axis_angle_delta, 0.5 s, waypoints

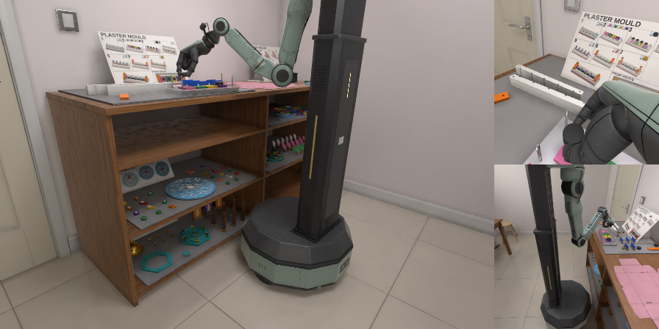R 446 355 979, -8 45 -89, 99 16 0, 19, tips 20 30 148, 20 82 150, 8 54 76, -14 51 68. Base. Camera -679 1173 1045, 62 -70 -35, -74 -67 2

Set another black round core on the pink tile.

position: -0.3 -1.2 -1.8; rotation: 0.91 0.13 -0.38 7.5; gripper: 0.4; thumb: 0.1 1.2 -0.3; index: 0.2 -1.1 -0.3; middle: 0.0 0.0 0.0; ring: 0.0 -0.1 0.0
